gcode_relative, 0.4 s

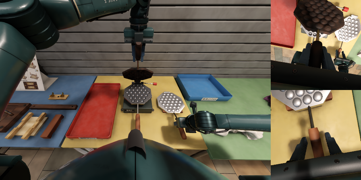R 348 -263 52, 37 -1 -93, -2 -100 0, 46. L 518 -13 372, -2 0 -100, -1 -100 0, 26. Base. Head 0 45. Camera 112 0 567, 71 0 -70, 0 -100 0

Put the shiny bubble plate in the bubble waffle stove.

T1 G91 G1 X7.8 Y0.6 Z-28.9 A-0.2 B-0.4 C0.5 S46.5
T2 G91 G1 X0.1 Y-0.6 Z7.5 A0.0 B-0.3 C0.0 S0.7
